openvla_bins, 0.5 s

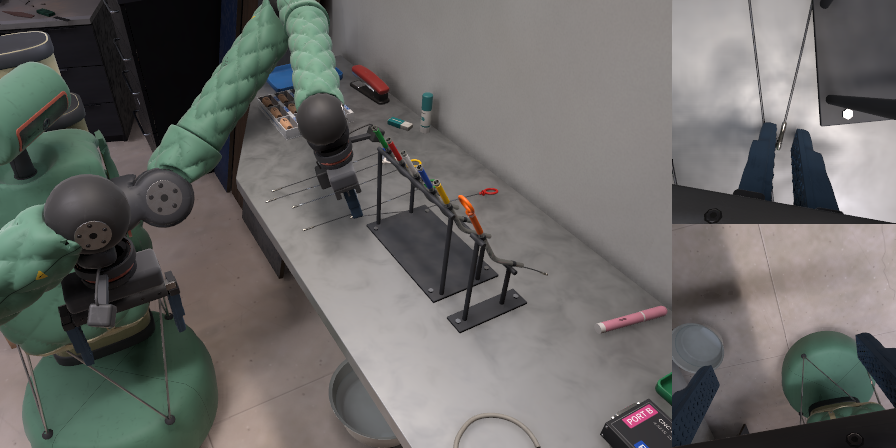R -268 151 768, 2 78 63, -89 30 -33, 110. L 38 -31 1123, 30 72 63, 16 62 -77, 14. Camera 710, -3 -78 -63

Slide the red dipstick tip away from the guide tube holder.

128 128 128 128 128 128 255 133 133 133 128 129 128 25
